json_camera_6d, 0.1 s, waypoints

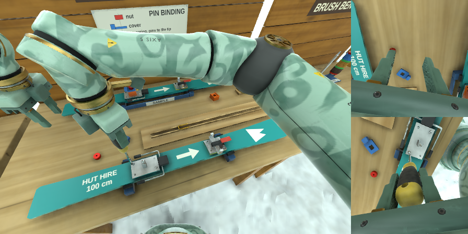R -143 53 335, 0 66 75, 77 47 -42, 33. L -391 -1 416, -1 66 75, -2 -75 66, 46. Base. Head 0 49. Camera 508, 0 -66 -75
{"right": {"position": [-0.143, 0.053, 0.335], "rotation": [0.634, -0.583, 0.509, 0.773, 0.474, -0.420], "gripper": 0.033}, "left": {"position": [-0.391, -0.001, 0.416], "rotation": [-1.000, 0.003, -0.020, -0.016, -0.750, 0.662], "gripper": 0.046}, "base": [0.000, 0.000, 0.000], "head": [0.001, 0.850]}

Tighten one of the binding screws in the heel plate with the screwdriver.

{"right": {"position": [-0.145, 0.052, 0.336], "rotation": [-0.269, -0.724, 0.635, 0.963, -0.200, 0.180], "gripper": 0.000}, "left": {"position": [-0.391, 0.000, 0.416], "rotation": [-1.000, 0.009, -0.013, -0.016, -0.750, 0.661], "gripper": 0.046}, "base": [0.000, 0.000, -0.001], "head": [0.004, 0.850]}
